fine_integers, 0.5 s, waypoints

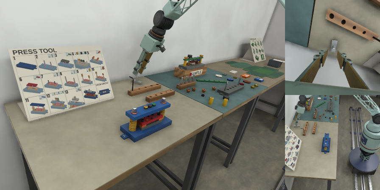R 912 -426 936, 37 -7 -93, 18 98 0, 44. Base. Camera 491 623 1292, 31 -85 -42, -92 -38 10
91173,-42604,93643,2504,27511,-477,4420,0,0,0

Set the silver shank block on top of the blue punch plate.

91236,-42251,88154,2492,27481,-528,4404,-17,8,-1
